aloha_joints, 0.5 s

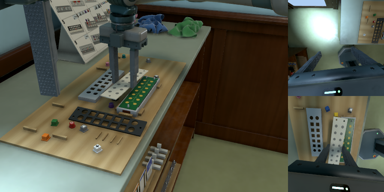R joints 82 49 -82 112 -94 94 -13, 562 -263 64, 0 0 -100, -97 26 0, 51. L joints 112 48 -88 108 -70 103 -117, 540 260 284, 0 0 -100, 0 -100 0, 128. Torso joints 607. Base. Camera 358 489 459, 16 -85 -50, -98 -19 1
[1.951, 0.836, -1.530, 1.886, -1.224, 1.793, -2.047, 1.00, 1.432, 0.860, -1.430, 1.951, -1.646, 1.640, -0.228, 0.40, 0.607, 0.000, 0.000, 0.000]

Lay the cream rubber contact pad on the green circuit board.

[1.954, 0.835, -1.529, 1.883, -1.221, 1.797, -2.048, 1.00, 1.432, 0.874, -1.451, 1.970, -1.652, 1.620, -0.327, 0.35, 0.605, 0.000, 0.000, 0.000]
